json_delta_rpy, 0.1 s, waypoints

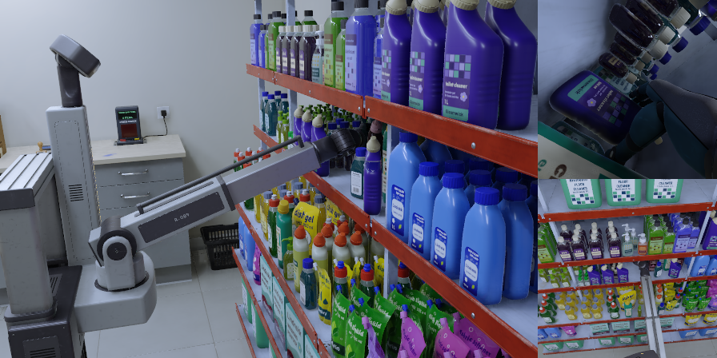R 965 128 441, 100 1 -9, -1 100 -1, 93, tips 15 -12 121, 21 108 117, 4 106 123, -12 106 119, -28 107 95. Base. Camera 167 -1565 832, 21 94 -27, 97 -23 -4

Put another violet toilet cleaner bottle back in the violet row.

{"arm": {"position": {"x": -51.0, "y": 1.8, "z": 20.0}, "thumb": {"thumb_x": 0.0, "thumb_y": 2.5, "thumb_z": 0.5}, "index": {"index_x": 0.0, "index_y": -2.8, "index_z": 1.1}, "middle": {"middle_x": 0.0, "middle_y": -0.9, "middle_z": 0.0}, "ring": {"ring_x": 0.1, "ring_y": -0.2, "ring_z": -0.1}, "little": {"little_x": 0.0, "little_y": -4.5, "little_z": 3.4}}, "base": {"forward": 0.2, "left": 0.1, "turn_left": 0.0}}
